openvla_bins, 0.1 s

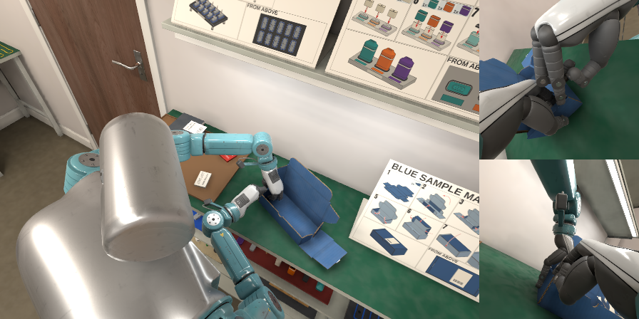R 73 118 1032, 53 1 85, 60 -72 -36, 0, tips 21 44 80, 16 55 126, 6 44 74. L 110 128 1083, -7 47 88, -59 -73 35, 4, tips 15 -37 123, 21 -56 124, 4 -56 122. Base. Camera 1741, 3 -66 -75

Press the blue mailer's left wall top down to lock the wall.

128 128 128 128 128 128 0 128 128 128 129 126 127 128 128 128 128 128 128 128 128 128 0 128 128 128 128 128 128 128 128 128 128 128 128
